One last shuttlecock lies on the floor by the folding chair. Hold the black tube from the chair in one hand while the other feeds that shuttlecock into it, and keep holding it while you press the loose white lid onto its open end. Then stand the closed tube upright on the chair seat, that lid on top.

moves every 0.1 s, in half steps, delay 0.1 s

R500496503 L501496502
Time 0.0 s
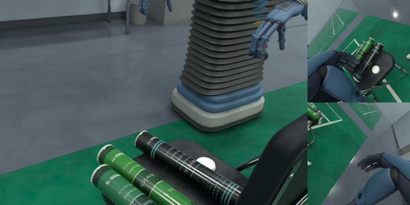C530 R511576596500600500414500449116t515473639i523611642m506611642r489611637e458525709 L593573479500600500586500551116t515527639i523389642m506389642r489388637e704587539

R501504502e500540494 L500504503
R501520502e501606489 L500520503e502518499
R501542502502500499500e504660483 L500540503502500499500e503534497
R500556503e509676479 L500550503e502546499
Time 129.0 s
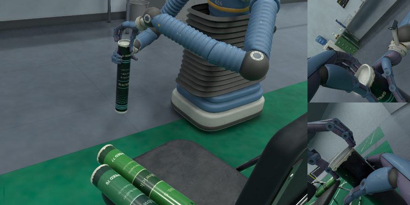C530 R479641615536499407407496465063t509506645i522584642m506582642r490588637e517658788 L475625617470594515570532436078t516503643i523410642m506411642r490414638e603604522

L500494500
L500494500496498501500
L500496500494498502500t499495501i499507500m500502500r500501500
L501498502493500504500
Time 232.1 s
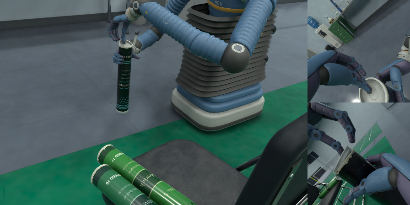C530 R481640615535493407407504465064t510504644i523584641m507581641r491586637e520660787 L469621623489599511582515445022t515478644i523440642m506441642r490439638e585599527

Li500505500m500505500r500505500
Lt500496500i500505500m500505500r500505500
Lt500496500i500505500m500505500r500505500
Lt500496500i500505500m500505500r500505500
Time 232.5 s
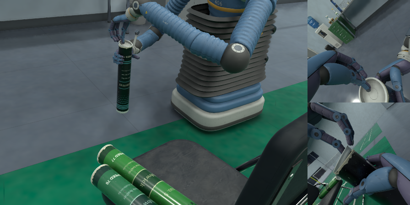C530 R481640615535493407407504465064t510504644i523584641m507581641r491586637e520660787 L469621623489599510582515445011t515473644i523446642m506447642r489445638e585599527

Lt500496500i500505500m500505500r500506500
Li500506500m500502500r500506500
Lt500497499i500500499m500500499
Lt500498500i499502499m500502499r500504500
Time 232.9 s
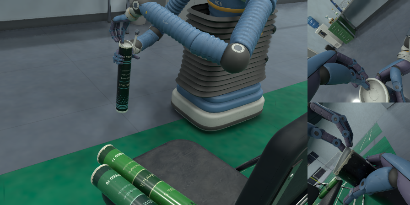C530 R481640615535493407407504465064t510504644i523584641m507581641r491586637e520660787 L469621623489599510582515445003t515470644i523451643m506452643r489453638e585599527

Lt501492500i498505497m500504498r500504500
Lt501486499i498510496m500506497
Lt501484499
Li498510496m500506498
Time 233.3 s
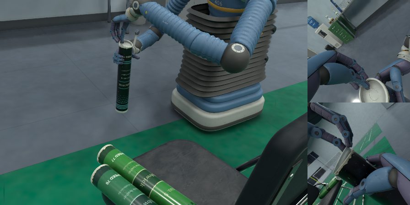C530 R481640615535493407407504465064t510504644i523584641m507581641r491586637e520660787 L469621623489599510582515445001t515468644i523452642m506452642r489458638e585599527

hold
hold
hold
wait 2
L501496502499500498500
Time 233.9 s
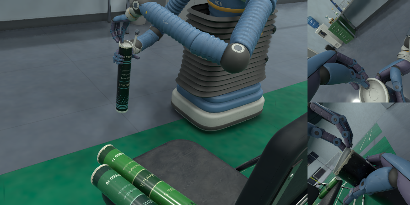C530 R481640615535493407407504465064t510504644i523584641m507581641r491586637e520660787 L469621623489599510582515445000t515468644i523452643m506452643r489458638e585599527

L501496502497500497500
L500498503495500494500
L500498503492500491500
L498496504491500489500
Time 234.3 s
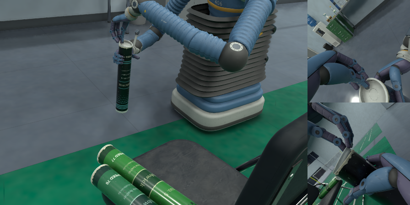C530 R481640615535493407407504465064t510504644i523584641m507581641r491586637e521660787 L469621623492599508582511444000t515468644i523452643m506452643r489458638e583598528

L498498504491500489500
L500498503493500492500
L500496503496500495500
hold
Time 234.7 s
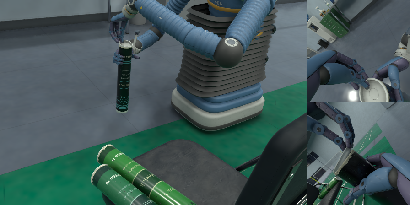C530 R481640615535493407407504465064t510504644i523584641m507581641r491586637e521661787 L469621623499600502583502444000t515468644i523452642m506452643r489458638e578595529

hold
hold
L503494500
L503492500
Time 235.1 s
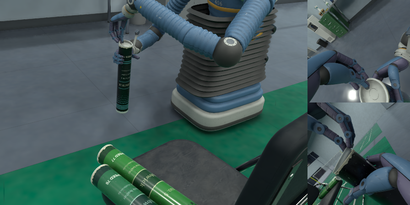C530 R481640615535493407406504465064t510504644i523584641m507581641r491586637e521661787 L469621623499600502583502444000t515468644i523452642m506452643r489458638e577594530

L501490502
L501488502499500498500
Rt502510501m499499500r501499500 L500490503496500495500
L498494501492500494500
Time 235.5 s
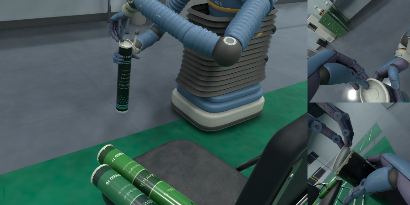C530 R481640615535493407407504465064t510504644i523584641m507581641r491586637e520660787 L469619624500600501583500444000t514468644i523453642m506452643r489458638e577594530

L497496503489500491500t503485498i498508496m499507496
L498498504490500488500
L500498506491500489500
L498498504491498492500
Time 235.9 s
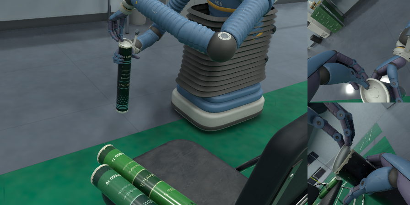C530 R481640615535493407407504465065t511504644i523585641m507582642r491587637e520660787 L468620624508600494582490444000t515468644i523453642m505452643r489458638e572590532

L500498503492498494500
L500498503495500494500
hold
hold
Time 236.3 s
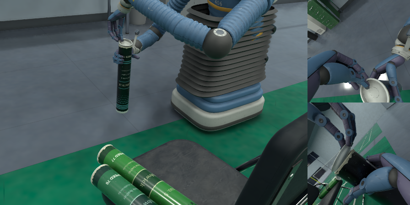C530 R481640615535493407407504465065t511504644i523585641m507582642r491587637e520660787 L468620624513599490582484445000t515468644i523453642m505452643r489458638e568588534

hold
L502498499
L502500499
L502502499
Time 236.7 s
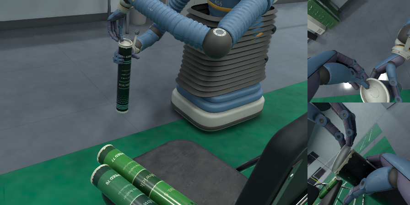C530 R481640615535493407407504465065t511504644i523585641m507582642r491587637e520660787 L468620624513599490582484445000t515468644i523453642m505452643r489458638e567588534

L502502499
L500502500
hold
L503500500
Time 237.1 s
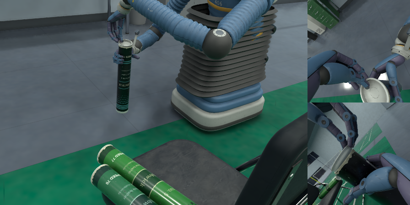C530 R481640615535493407407504465065t511504644i523585641m507582642r491587637e520660787 L468621624513599490582484445000t515468644i523453642m505452643r489458638e567588534

Le502498499
hold
hold
L501498502498500501500
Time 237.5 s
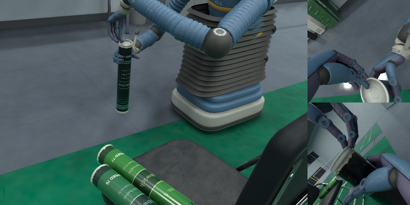C530 R481640615535493407407504465065t511504644i523585641m507582642r491587637e520660787 L468621624513599490582484446000t515467644i523453642m505452643r489458638e567587534

L501496502496500501500t501486499
L501496502493500501500
L501496502493500501500
L503498503490500501500
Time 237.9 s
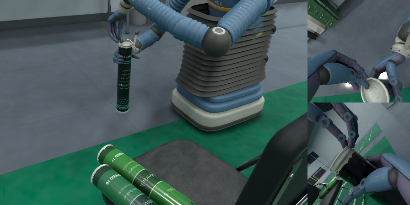C530 R481640615535493407407504465065t511504644i523585641m507582642r491587637e520660787 L468621624512598486582482446000t515467644i523453642m505452643r489458638e566587534

L503496503490500501500
L503496503490500501500
L503496500490500501500
L502496499491500502500
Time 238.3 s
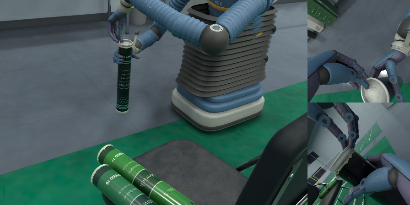C530 R481640615535493407407504465065t511504644i523585641m507582642r491587637e520660787 L468621624512597479582478448000t515467644i523453642m505453643r489458638e564585535

hold
L502498496497500500500
hold
hold
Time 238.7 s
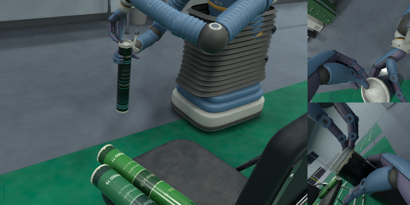C530 R481640615535493407407504465065t511504644i523585641m507582642r491587637e520660787 L468621624512596475582477448000t515467644i523453642m505453642r489458638e563583535

Rt501509502m501498500r499499500
hold
hold
Lt498510501i499496500m500496500r501496500
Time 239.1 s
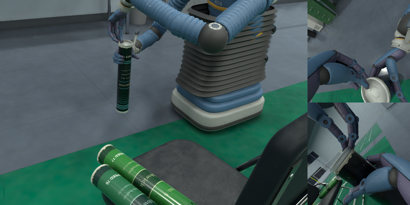C530 R481640615535493407407504465063t511505645i523585641m507581642r491587637e520660787 L468621623512596475582477448000t515467644i523453642m505453642r489458638e563583535

Lm499496500
Lt498510500m499496500
Lt498510500i499496500m499496500r501496500
Lt499504500i500496500m501496500
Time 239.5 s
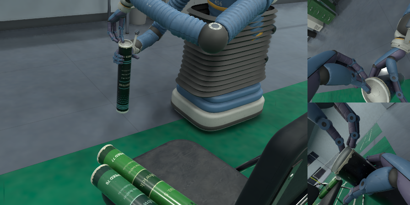C530 R481640615535493407407504465063t511505645i523584641m508581642r491587637e520660787 L468621623512596475582477448014t513478644i522449642m504448642r490454638e563583535

Lt500501500m501496500r500496500
Li501497500m501496500r500496500
Li500497500m501496500r500496500
Lt500499500i500496500m501496500r500495501
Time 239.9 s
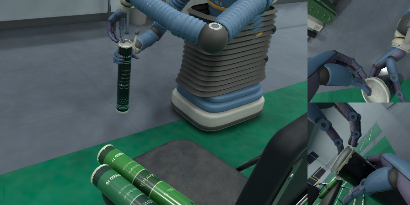C530 R481640615535493407407504465063t511505645i523584641m508581642r491587637e520660787 L468621623512596475582477448022t512481644i523444642m505443642r491449638e563583535

Li500496500m500496500r500495501
Li501496500m500496500r500494501
Li501496500r500495501
Rt500512501i498488499m500498499r501498500 Lt502501500i500497500m500498500r499493499
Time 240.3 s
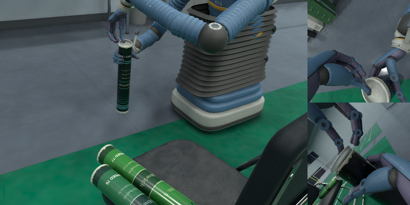C530 R481640615535493407407504465063t511505645i523584641m508581642r491587637e520660787 L468621623512596475582477448026t512480644i523439642m506438642r491442639e563583535

Rt500521502i498483498m500495499r501497499 L502490499t502504500i500494500m500495500r499491498
Rt500523502i498482498r501496499 L502482499t502508500i500492500m500492500r499489499
Rm500495499 L502472499t501510499i500490500m500490500r499489500
Rt502518501i499482498m500494499r500496500 L504466499501504502500t500508499i500492500m500492500r500492500
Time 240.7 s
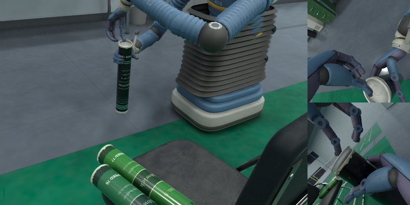C530 R481640615535493407407504465058t509510646i522584641m508580642r491586637e520660787 L468619623512596475582477448040t515486644i523431642m506431642r490430638e563583535

L507470496504510502500
L509478495507516502500t500503500
L512486492510524502500
L513490491513528502500
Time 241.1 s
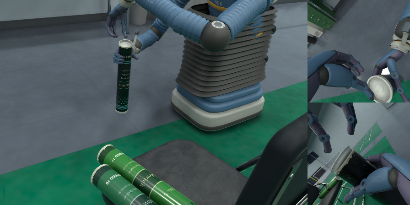C530 R481640615535493407407504465057t510510646i523584641m508580642r491586637e520660787 L469614623508597478578480440052t515492644i523425642m506425642r490424637e565581534

L515494490513528502500
L515496490513528502500e528516484
L515496490513530502500e528514487
L515496490513530502500
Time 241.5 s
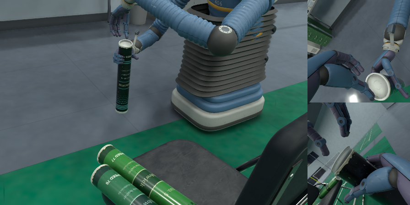C530 R481640615535493407407504465057t510510646i523584641m508580642r491586637e520660787 L472614621503599485563487423053t515492644i523425642m506425642r490424637e571584530

L513494491513530502500
L514498488513528502500
Rt503517501r500496500 L512496490513528502500
L512496492510528502500
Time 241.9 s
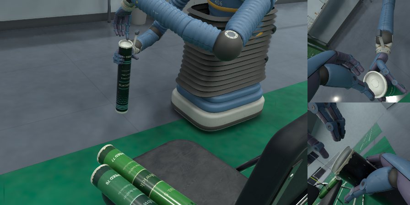C530 R481641615535493407407504465057t510510646i523584641m508580642r491586637e520660787 L474614619498600495545496411053t515492644i523425642m506425642r490424637e576587528

L509498495508528501500
L506500495506526500500
L504504499503524500500
L501504502500524500500
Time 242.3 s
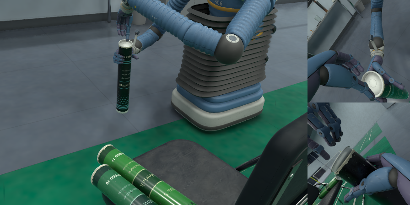C530 R481640615535493407407504465057t511510647i523583641m508580642r491585638e520660787 L475614619496600500526501403053t515492644i523425642m506425642r490424637e578591528

L500504500497522500500
L500504500497522500500e485498507
L503504500500522500500
L503502500500520500500
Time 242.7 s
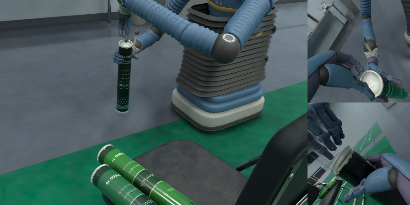C530 R481640615535493407407504465057t511510647i523583641m508580642r491585638e520660787 L475616619496600500509501400053t515492644i523425642m506425642r490424637e575591530

L502502499500516500500
L501500502500510500500
hold
hold
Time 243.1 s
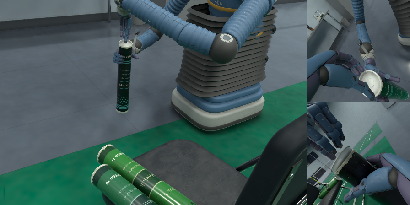C530 R481640615535493407407504465057t511510647i523583641m508580642r491585638e520660787 L476617619496600501499501400053t515492644i523425642m506425642r490424637e573592531

hold
L500498500499500498500
Rt501516500m499496499r500496499 L499502498497502497500
L500504500499502496500
L500506500499500496500
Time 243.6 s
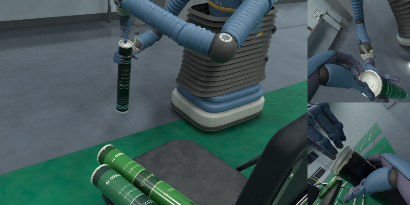C530 R481640615535493407407504465058t511509646i523583641m507580642r491585637e520660787 L475617619498600500498500400053t515492644i523425642m506425642r490424637e572591532

L500506500
L500506500
L502504499
L503504500
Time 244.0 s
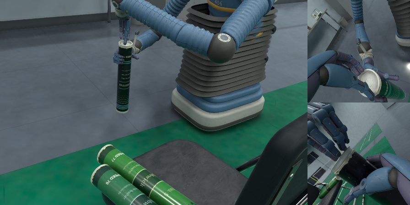C530 R481640615535493407407504465060t510507645i523583641m507580642r491585637e520660787 L475619619500600500498500400053t515492644i523425642m506425642r490424637e571592533

L503502500
hold
L502500499
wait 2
L500500500
